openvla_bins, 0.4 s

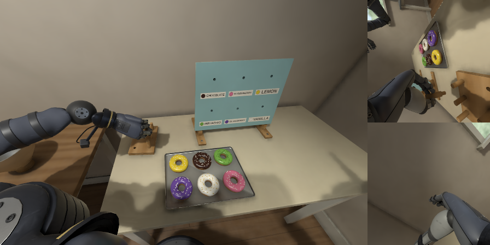R 563 -40 137, 39 -61 69, 92 28 -27, 96, tips 15 -12 123, 21 106 124, 4 106 125, -13 107 122, -28 104 102. L -159 30 549, 31 -2 95, -84 -46 27, 9, tips 15 -31 125, 24 -53 125, 7 -56 125, -10 -40 60, -21 -40 54. Head 24 42. Camera 533, 0 -74 -67

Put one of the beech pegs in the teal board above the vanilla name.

128 128 128 128 128 128 255 128 128 128 128 128 128 128 128 128 128 128 128 128 128 128 201 113 120 164 126 155 0 129 127 127 128 128 128 127 129 128 128 127 127 128 127 126 128 128
